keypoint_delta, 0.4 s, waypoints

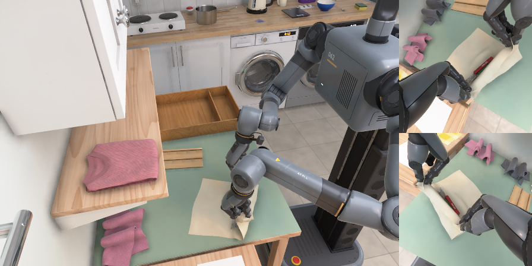R 133 777 687, 44 89 -13, -89 41 -19, 0, tips 15 41 124, 24 49 124, 6 53 126, -12 46 120. L 110 777 521, 46 88 -13, 81 -47 -34, 0, tips 14 -39 124, 24 -49 125, 6 -51 127, -14 -42 56. Base. Camera 1699, -3 64 77, 100 5 0

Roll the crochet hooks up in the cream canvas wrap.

R474514505518487496520490495t504522491i499489496m500492496r500500500 L473514505518487496520490496t504481493i499510496m500512494r500500501 B500500500
